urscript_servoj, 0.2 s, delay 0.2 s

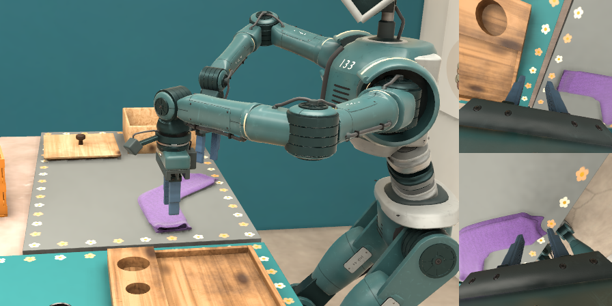R joints 107 44 -120 112 -86 65 -76, 427 -178 858, 4 6 -100, -64 -77 -7, 47. L joints 91 54 -92 95 -88 87 -124, 491 277 901, 1 -4 -100, 26 -96 4, 41. Torso joints 337. Base. Camera 411 1560 1412, -2 -95 -30, -100 1 4
servoj([1.8699, 0.7740, -2.0969, 1.9617, -1.5004, 1.1298, -1.3287]) # right
rq_move(147) # right
servoj([1.5875, 0.9387, -1.6026, 1.6529, -1.5369, 1.5169, -2.1646]) # left
rq_move(159) # left
set_torso([0.337])
set_base([0.000, 0.000, 0.0000])

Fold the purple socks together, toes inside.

servoj([1.7854, 0.7497, -2.1255, 1.9358, -1.5815, 1.0639, -1.3015]) # right
set_base([0.000, 0.000, 0.0001])
